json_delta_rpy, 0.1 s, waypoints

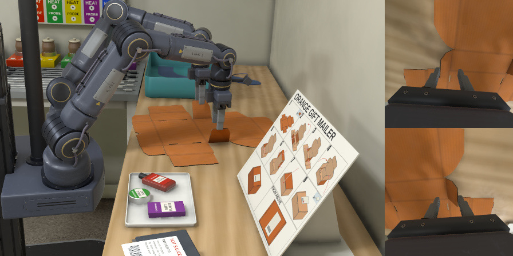R 541 -119 76, 1 6 -100, 0 -100 -6, 45. L 541 121 77, 0 -5 -100, 0 -100 5, 45. Base. Camera 83 -1623 677, 22 90 -37, 97 -23 3

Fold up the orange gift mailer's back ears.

{"right": {"position": {"x": 1.7, "y": 38.4, "z": 1.5}, "rotation": {"roll": 0.8, "pitch": 0.2, "yaw": 0.2}, "grip": 0.40}, "left": {"position": {"x": -1.6, "y": -38.0, "z": 1.3}, "rotation": {"roll": -0.6, "pitch": 0.2, "yaw": 0.0}, "grip": 0.40}, "base": {"forward": 0.3, "left": 0.6, "turn_left": 0.0}}
